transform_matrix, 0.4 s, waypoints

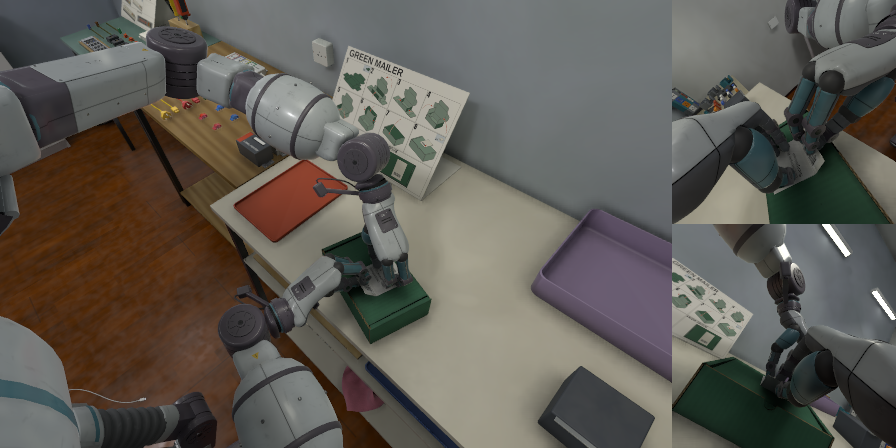R 541 -21 101, 76 -6 -65, 64 -6 76, 0, tips 21 47 153, 30 65 154, 6 63 155. L 603 -38 90, 1 0 -100, 16 99 1, 30, tips 22 -33 153, 30 -83 154, 6 -83 154. Base. Camera 295 -381 778, 33 57 -75, 81 -58 -7
right matrix: 0.087 0.642 0.761 0.541 0.996 -0.064 -0.060 -0.021 0.010 0.764 -0.645 0.101; gripper: 0.000; thumb: 0.021 0.047 0.153; index: 0.030 0.065 0.154; middle: 0.006 0.063 0.155
left matrix: -0.986 0.164 0.005 0.603 0.164 0.986 0.004 -0.038 -0.005 0.005 -1.000 0.090; gripper: 0.030; thumb: 0.022 -0.033 0.153; index: 0.030 -0.083 0.154; middle: 0.006 -0.083 0.154
base: 0.000 0.000 0.000

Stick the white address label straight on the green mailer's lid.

right matrix: 0.087 0.642 0.761 0.544 0.996 -0.064 -0.059 -0.022 0.011 0.764 -0.645 0.103; thumb: 0.021 0.046 0.153; index: 0.030 0.066 0.154; middle: 0.006 0.064 0.155
left matrix: -0.986 0.165 0.005 0.603 0.165 0.986 0.002 -0.037 -0.004 0.003 -1.000 0.083; thumb: 0.022 -0.032 0.153; index: 0.029 -0.084 0.155; middle: 0.006 -0.083 0.155
